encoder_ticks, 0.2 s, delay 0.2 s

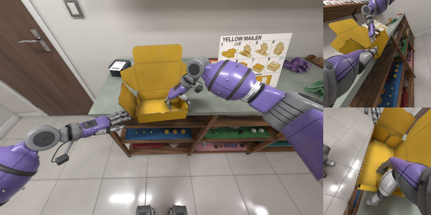R joints 91 32 -71 86 80 -76 -31, 523 -89 891, -5 -28 -96, 17 94 -28, 86, tips 15 -7 123, 21 93 126, 4 95 125, -12 92 122. L joints 4 55 3 124 83 -43 -38, 388 211 868, 21 -25 -94, -60 73 -33, 27, tips 55 -104 74, 27 -141 100, 3 -152 104, -18 -145 98. Torso joints 437. Base. Head 0 50. Camera 159 0 1316, 64 0 -77, 0 -100 0
3087,2414,1242,3021,2957,1180,1692,86,15,-7,123,21,93,126,4,95,125,-12,92,122,2099,2672,2086,3456,2988,1555,1611,27,55,-104,74,27,-141,100,3,-152,104,-18,-145,98,437,0,0,2048,2048,2618

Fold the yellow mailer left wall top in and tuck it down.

3085,2405,1230,3012,2945,1178,1695,85,16,-2,124,21,98,125,4,96,125,-12,92,122,2234,2707,2002,3449,2997,1471,1646,31,54,-104,74,27,-146,95,5,-155,100,-18,-145,98,437,0,0,2048,2048,2617
